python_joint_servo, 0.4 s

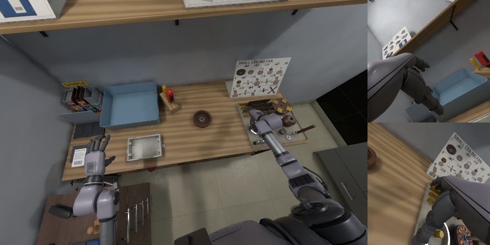R joints -9 42 84 31 -41 20, 431 -569 117, 1 1 -100, 95 -30 1, 96, tips 15 -25 117, 28 120 116, 5 121 117, -18 120 113, -43 115 93. L joints -25 17 131 12 -23 4, 448 280 328, 70 -13 -71, -70 12 -71, 96, tips 15 12 123, 26 -105 124, 5 -106 125, -16 -106 122, -40 -102 103. Torso joints 625. Base. Head -18 66. Camera 216 -18 915, 39 -13 -91, -31 -95 0
right.servo_j([-0.149, 0.727, 1.472, 0.534, -0.719, 0.354])
right.gripper.move(0.096)
right.move_thumb(0.015, -0.025, 0.117)
right.move_index(0.028, 0.120, 0.116)
right.move_middle(0.005, 0.121, 0.117)
right.move_ring(-0.018, 0.120, 0.113)
right.move_little(-0.043, 0.115, 0.093)
left.servo_j([-0.432, 0.299, 2.294, 0.214, -0.403, 0.068])
left.gripper.move(0.096)
left.move_thumb(0.015, 0.012, 0.123)
left.move_index(0.026, -0.105, 0.124)
left.move_middle(0.005, -0.106, 0.125)
left.move_ring(-0.016, -0.106, 0.122)
left.move_little(-0.040, -0.102, 0.103)
torso.move(0.625)
base.move(0.000, 0.000, 0.000)
head.move(-0.314, 1.152)

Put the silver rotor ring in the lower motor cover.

right.servo_j([-0.164, 0.873, 1.247, 1.029, -0.564, -0.126])
right.move_thumb(0.015, -0.027, 0.116)
right.move_index(0.027, 0.120, 0.116)
right.move_ring(-0.017, 0.120, 0.113)
right.move_little(-0.043, 0.116, 0.093)
left.servo_j([-0.431, 0.297, 2.293, 0.210, -0.405, 0.068])
head.move(-0.312, 1.152)
